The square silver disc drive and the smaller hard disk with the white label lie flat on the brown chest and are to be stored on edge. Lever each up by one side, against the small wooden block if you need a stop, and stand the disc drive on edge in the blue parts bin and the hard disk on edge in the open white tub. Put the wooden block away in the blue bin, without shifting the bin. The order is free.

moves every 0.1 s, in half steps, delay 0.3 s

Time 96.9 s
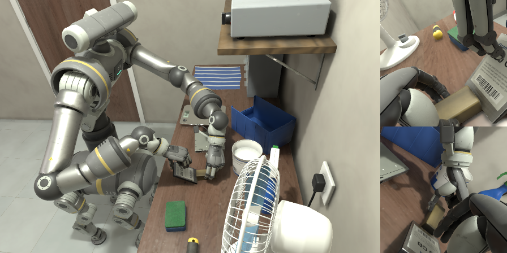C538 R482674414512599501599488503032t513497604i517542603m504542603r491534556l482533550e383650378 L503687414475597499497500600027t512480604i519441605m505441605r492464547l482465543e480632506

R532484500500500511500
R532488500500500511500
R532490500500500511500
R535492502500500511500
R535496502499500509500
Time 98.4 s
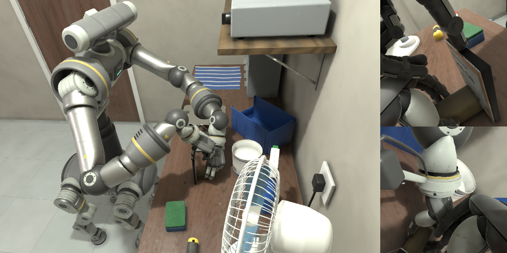C538 R501667415489599500599511502028t513498604i517541603m504537600r491534556l482533550e417651381 L503687414474597499497501600027t513480604i519440605m505441605r492464547l482465543e480632506

R497492499500500489500
Lt503480494
hold
hold
R482498498502498499500t500505500i503518502m502518503
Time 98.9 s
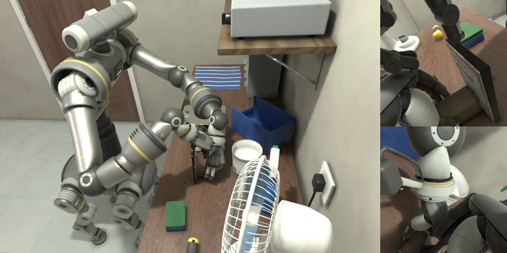C538 R501664415497600500600503502030t513499604i517541603m504542603r491534556l482533550e415651380 L503687414475597499497501600027t512480604i519440605m505441605r492464547l482465543e480632506

R465498498501498497500t500508500
R458500497500498496500t500511500
R463502497500498496500t500511500
R473504497t500511500
R482510498t500509500
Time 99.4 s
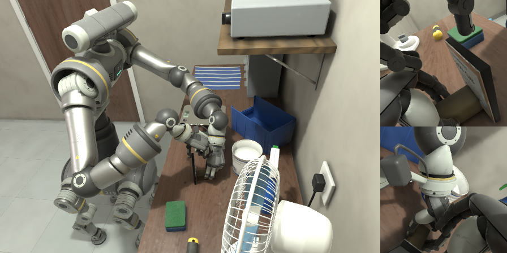C538 R496664414498600500600502503040t513504604i519556605m505557605r491534556l482533550e411650378 L503687414475597499497501600027t513480604i519440605m505441605r492464547l482465543e480632506

R491520499500498500500t500503500
R497530499t500507499i499497500m500497499r500500499l500500499
R500532500t500501500i500501500m499500500r501500500l499500500
R500528500t500504500i500499500m500499500r500500499l500500499
R500516500t499500500i500502500m500502500r500500501l500500501
